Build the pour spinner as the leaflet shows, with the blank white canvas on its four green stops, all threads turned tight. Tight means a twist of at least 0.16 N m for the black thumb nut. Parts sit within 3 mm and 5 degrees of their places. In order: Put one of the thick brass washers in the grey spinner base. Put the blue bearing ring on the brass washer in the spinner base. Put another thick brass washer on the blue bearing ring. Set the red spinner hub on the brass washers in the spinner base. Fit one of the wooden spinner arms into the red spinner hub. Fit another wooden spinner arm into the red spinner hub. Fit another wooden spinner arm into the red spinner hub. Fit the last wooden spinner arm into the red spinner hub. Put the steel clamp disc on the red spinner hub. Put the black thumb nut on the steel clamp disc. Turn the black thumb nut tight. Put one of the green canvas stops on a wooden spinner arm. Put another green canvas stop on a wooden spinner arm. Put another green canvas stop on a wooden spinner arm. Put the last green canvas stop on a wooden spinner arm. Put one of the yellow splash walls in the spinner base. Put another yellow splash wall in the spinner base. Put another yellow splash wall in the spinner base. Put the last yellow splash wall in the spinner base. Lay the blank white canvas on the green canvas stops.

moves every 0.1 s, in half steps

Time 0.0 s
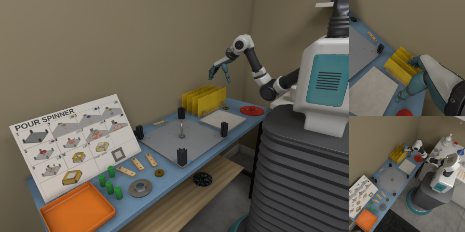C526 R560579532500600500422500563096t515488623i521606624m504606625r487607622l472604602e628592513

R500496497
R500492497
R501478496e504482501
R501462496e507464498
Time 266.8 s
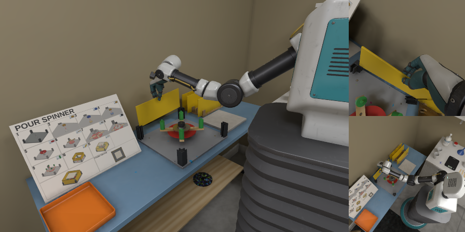C526 R473591502500600510428493569000t515538625i523554625m506553626r490543556l478542551e549565432

R500522503498500503500
R498520503
R496514502
R496506499
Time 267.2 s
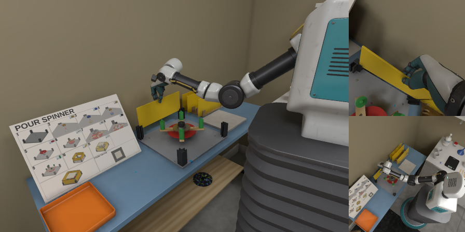C526 R474595503498600509428493569000t515538625i523554625m506553626r490543556l478542551e551566433

hold
hold
R499516502497500500500
R500534503496500502500
R499552504
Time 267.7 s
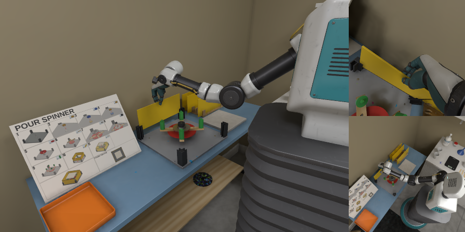C526 R474599503497600507428493569000t515538625i523554625m506553626r490543556l478542551e551567433

R498560503
R497552500
R496536499500500500500
R496520499
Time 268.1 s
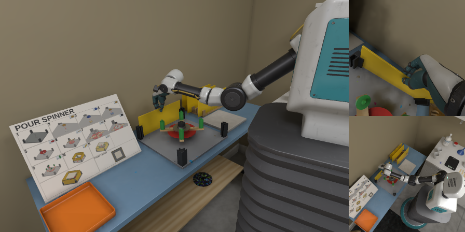C526 R474608503497600507428493569000t515538625i523554625m506553626r490543556l478542551e553569433

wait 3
Rt500507498i499497499m500496498
Rt500499500i500499500m500499500
Rt500498500i500502500m500502500
Rt500496500i500504500m500504500
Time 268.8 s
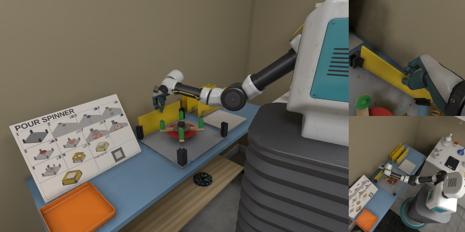C526 R474609503497600507428493569004t515536625i523555625m506554626r490543556l478542551e553569433

Rt500494499i500508499m500509499r500499502l500499501
Ri500507500r500500504l501497503
Rt500497500i500504501m500505500r500499504l500499504
Ri500501501m500501500r500498506l501498504
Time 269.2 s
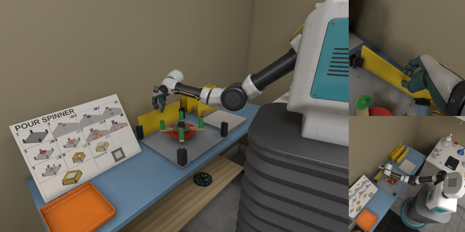C526 R474609503497600507428493569017t514531624i523562626m506562625r490542560l478540554e553569433

R497486500t501501500r500498505l501499506
R497458500r500500503
R510444510r500500502l500500503
R534452525498500499500r500500502
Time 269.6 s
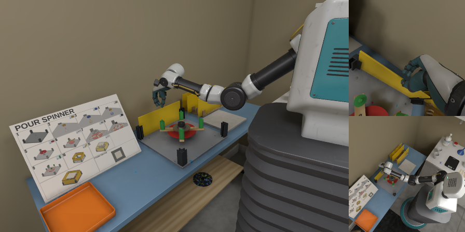C526 R475601504497600507428493569015t515532624i523562626m506562625r490541564l479539559e553568434

R560472544497500498500l500500501
R578488557497500498500
R586500562497502498500
R586506562497502498500
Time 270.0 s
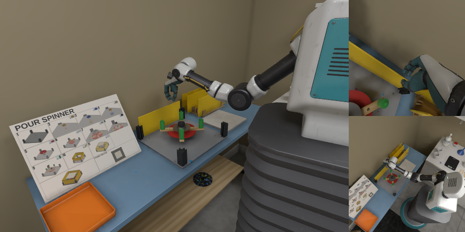C526 R493598516498600505429495570015t515532624i523562626m506562625r490541566l479539560e563572442

R587508564
R587508564497500498500
R586508562497500498500
R586508562497502498500
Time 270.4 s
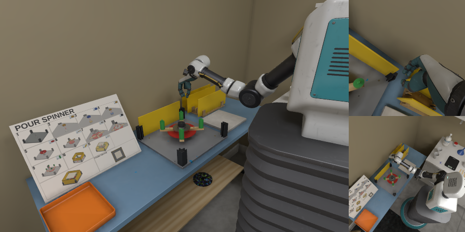C526 R510599528499600503429497570015t515532624i523562626m506562625r490541566l479539560e578574453

R586508562497502498500
R587508564497502498500
R586506562
R587508561497500498500
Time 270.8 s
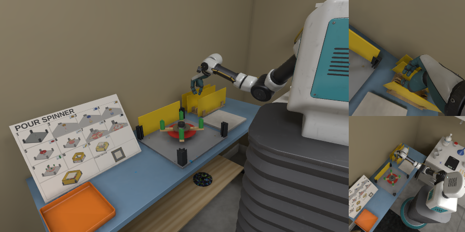C526 R530600542500600501430500571015t515532624i523562626m506562625r490541566l479539560e594571464

R587508561497500498500
R588508562497502498500
R582506557
R573506553498500496500
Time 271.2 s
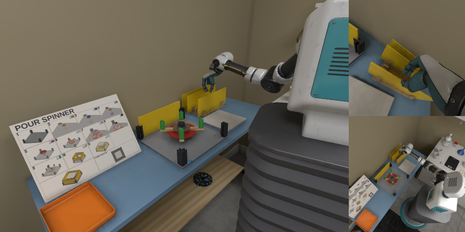C526 R551602556502600498430502572015t515532624i523562626m506562625r490541566l479539560e607564472

R552504538500500497500
R523502516
hold
hold
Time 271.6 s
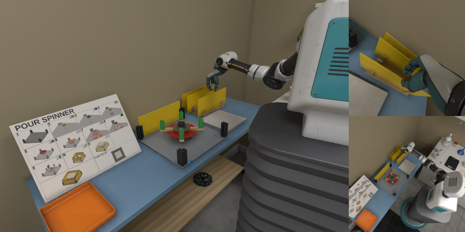C526 R556602560502600498430503572015t515532624i523562626m506562625r490541566l479539560e610561474

R495520494498500499500
R496540492
R496542492
R496532495
